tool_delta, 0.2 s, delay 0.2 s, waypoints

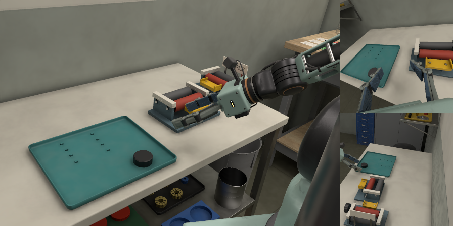R 75 415 724, -75 58 32, 39 -1 92, 90. Camera 517, 4 50 87, 100 -7 0

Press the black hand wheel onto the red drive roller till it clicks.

R494437506523520487500
